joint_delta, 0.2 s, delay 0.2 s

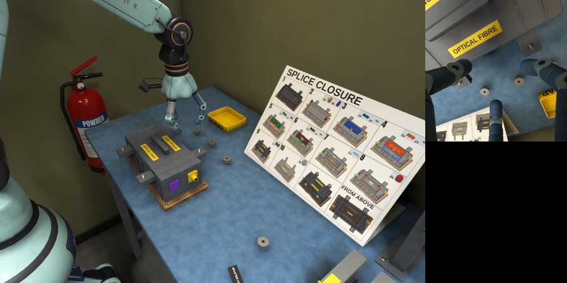R joints 0 12 106 0 53 -31, 437 4 151, 0 0 -100, 86 52 0, 66, tips 0 -41 147, 35 20 147, -36 20 147. Torso joints 259. Base. Camera 121 -600 581, 46 66 -60, 81 -59 -2

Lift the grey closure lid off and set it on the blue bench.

R513402639504462757499t500500500i500500500m500500500 B500500500
